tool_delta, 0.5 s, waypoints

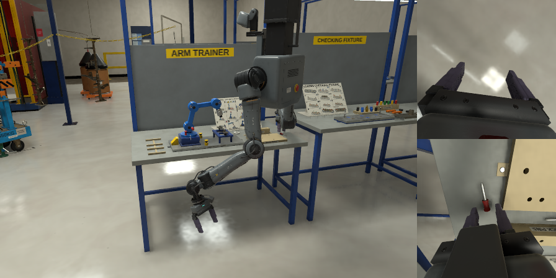R 587 656 2223, 1 100 -3, -88 0 -47, 40. L -16 861 1232, 35 91 -24, -71 8 -70, 94. Base. Camera 1456, 0 31 95, 100 2 0

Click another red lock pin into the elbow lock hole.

R501501526500500500500 L500500500500500499500 B500499500
